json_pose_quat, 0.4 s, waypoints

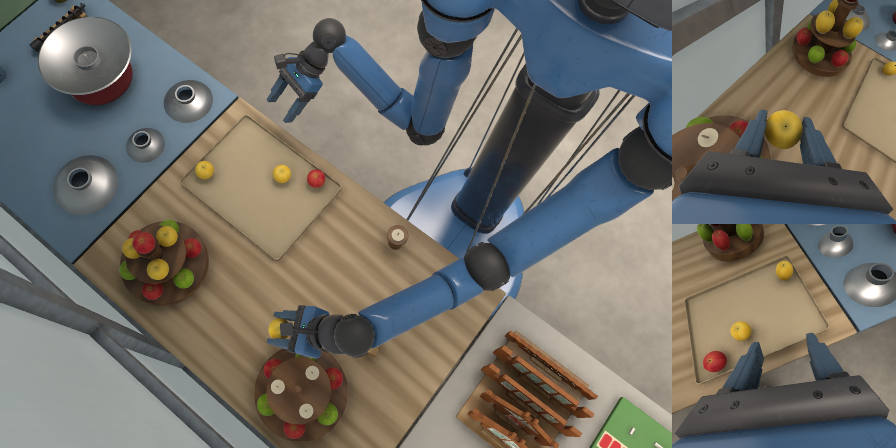R 263 -513 127, 65 -18 -74, -26 -97 1, 61. L 686 -156 154, 31 -65 -70, -90 -44 1, 47. Base. Camera 760 61 1373, -26 -21 -94, -62 78 0
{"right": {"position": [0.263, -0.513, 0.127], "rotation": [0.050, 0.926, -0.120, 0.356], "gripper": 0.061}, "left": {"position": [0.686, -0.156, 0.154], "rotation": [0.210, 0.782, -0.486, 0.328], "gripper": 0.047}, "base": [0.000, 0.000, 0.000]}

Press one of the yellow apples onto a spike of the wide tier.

{"right": {"position": [0.263, -0.512, 0.127]}, "left": {"position": [0.764, -0.101, 0.155], "rotation": [0.184, 0.811, -0.437, 0.343], "gripper": 0.041}}
